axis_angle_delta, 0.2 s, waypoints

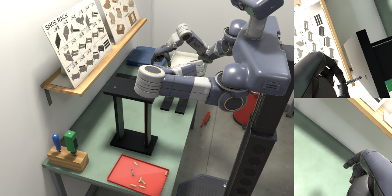R 446 -208 343, -1 1 -100, 100 0 -1, 55, tips 15 -1 124, 15 94 125, 6 44 74, -10 41 66, -21 39 60. L 438 102 422, 65 64 -41, -70 72 0, 0, tips 18 -37 106, 19 -53 108, 7 -45 62, -10 -44 56, -22 -41 51. Base. Camera 153 1005 1093, 23 -75 -62, -96 -30 0

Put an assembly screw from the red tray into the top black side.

right position: 0.0 0.0 0.0; gripper: 5.5; thumb: 0.0 0.0 0.0; index: 0.0 0.0 0.0; middle: 0.0 0.0 0.0; ring: 0.0 0.0 0.0; little: 0.0 0.0 0.0
left position: 0.0 0.1 0.0; rotation: -0.91 0.37 -0.20 0.1; gripper: 0.0; thumb: 0.1 -0.4 -0.2; index: 0.1 0.5 -0.3; middle: 0.0 0.0 0.0; ring: 0.0 0.0 0.0; little: 0.0 0.0 0.0
base: 0.0 0.0 0.0
